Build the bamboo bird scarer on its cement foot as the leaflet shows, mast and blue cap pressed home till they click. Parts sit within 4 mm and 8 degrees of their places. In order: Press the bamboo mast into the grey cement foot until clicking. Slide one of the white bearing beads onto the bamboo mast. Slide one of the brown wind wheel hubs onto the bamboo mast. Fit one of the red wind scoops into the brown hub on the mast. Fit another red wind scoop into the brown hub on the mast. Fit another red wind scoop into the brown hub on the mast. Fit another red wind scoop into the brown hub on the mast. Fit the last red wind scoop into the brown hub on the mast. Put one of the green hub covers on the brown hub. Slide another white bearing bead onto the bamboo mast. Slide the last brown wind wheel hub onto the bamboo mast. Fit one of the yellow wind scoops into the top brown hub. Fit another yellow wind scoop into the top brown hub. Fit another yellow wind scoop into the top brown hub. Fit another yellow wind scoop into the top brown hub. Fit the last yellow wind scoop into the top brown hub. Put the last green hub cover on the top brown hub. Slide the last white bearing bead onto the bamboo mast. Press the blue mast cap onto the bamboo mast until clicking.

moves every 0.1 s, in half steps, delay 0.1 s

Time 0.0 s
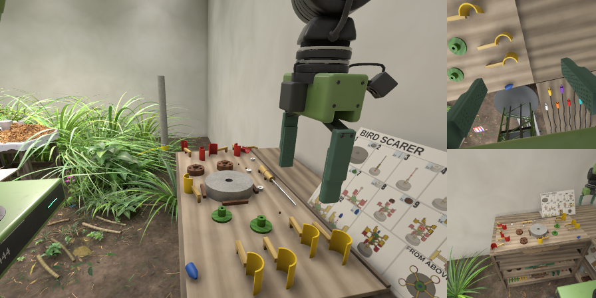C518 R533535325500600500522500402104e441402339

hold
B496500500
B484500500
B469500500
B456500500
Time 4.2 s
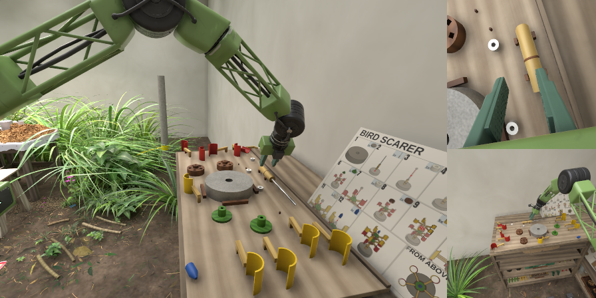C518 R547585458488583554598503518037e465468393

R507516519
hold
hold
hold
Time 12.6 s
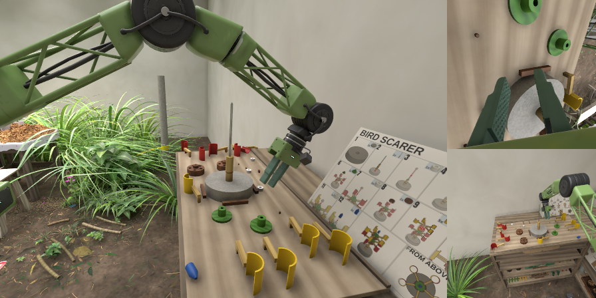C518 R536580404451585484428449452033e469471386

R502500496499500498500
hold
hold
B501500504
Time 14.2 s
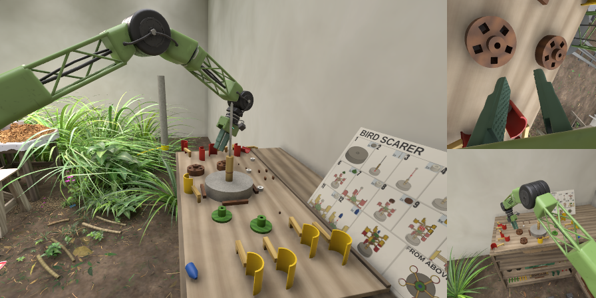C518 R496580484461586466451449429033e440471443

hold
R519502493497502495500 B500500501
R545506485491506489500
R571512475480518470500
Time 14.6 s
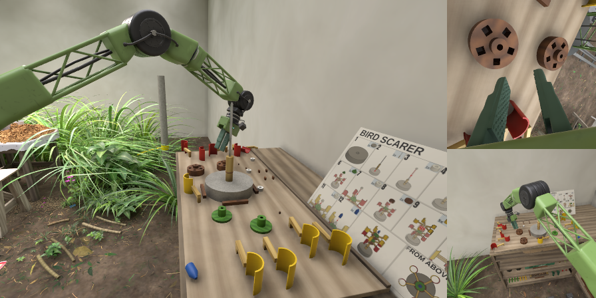C518 R500580483464586464447450431033e442473442

R588514467471530450500
R589510466467536436500
R586510468469536430500
R581514469472536428500
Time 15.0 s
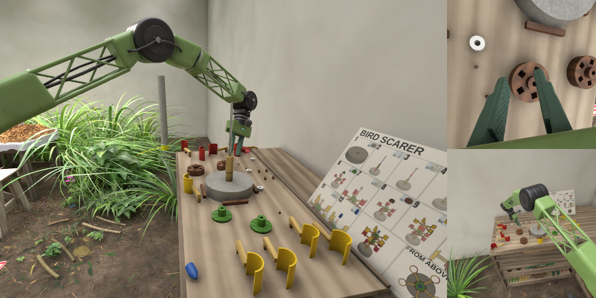C518 R519583476490586451415466459033e443476444

R575516470477534430500
R553522476485524446500
R529522483491512468500
R515516489495504484500
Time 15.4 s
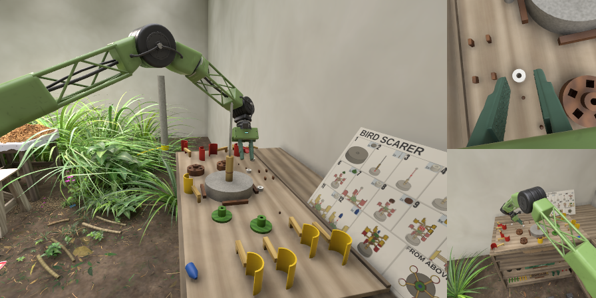C518 R530587471511580441403496477033e444479445

hold
hold
hold
R501518495
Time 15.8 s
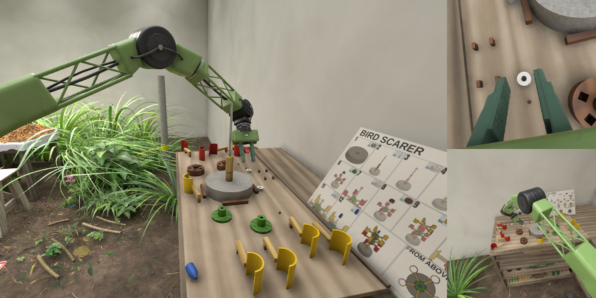C518 R531588470513579440402500478033e444480446

R504538486
R504546484
R501540486
R500524493
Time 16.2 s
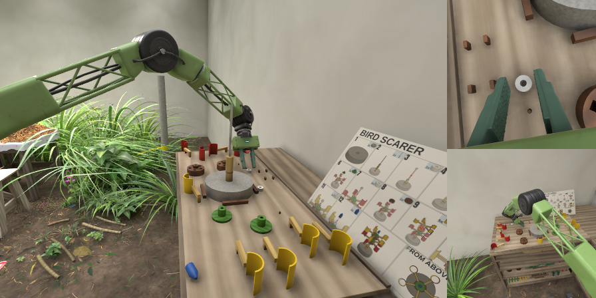C518 R532596467514579440402500478033e446484446

hold
hold
R500498500500500500467
R500500500
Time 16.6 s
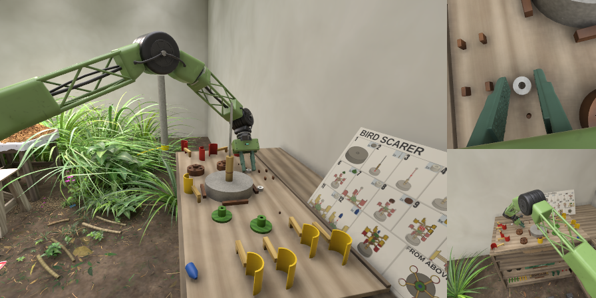C518 R532597467514579440402500478032e447484446

hold
hold
hold
hold
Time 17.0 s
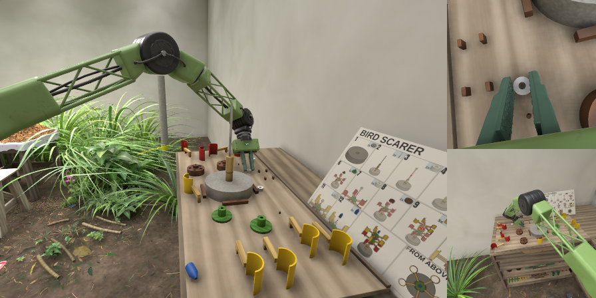C518 R532597467514579440402500478020e447484446

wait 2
R500478500
R498454497
R491422484
R484404472
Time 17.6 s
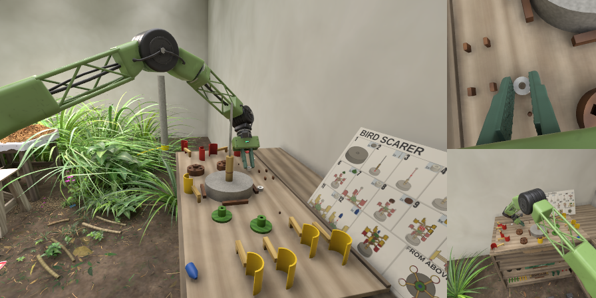C518 R531591466514579440402500478020e444478443

R478390462
R477390456
R473390451
R472390449
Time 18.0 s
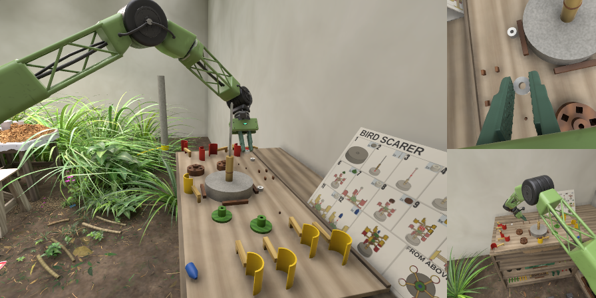C518 R527568458514579440402500478020e437457435

R471392447
R471394447
R470392448
R470392448
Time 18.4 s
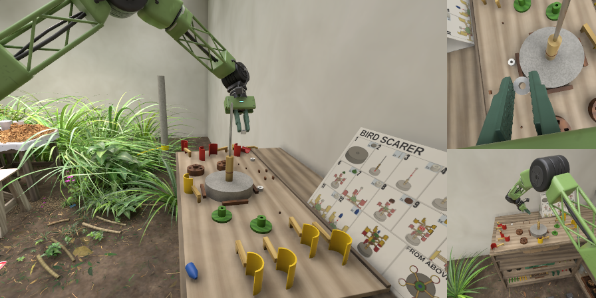C518 R520545447514579440402500478020e427439424

R470394445500502500500
R468396442
R466406439
R467422440
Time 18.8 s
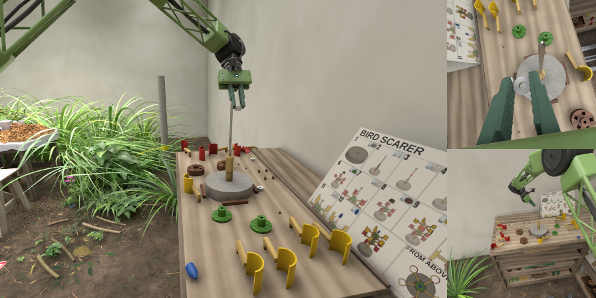C518 R514522434514579440402501479020e416423412

R478468458
R488510479
R497522495
hold
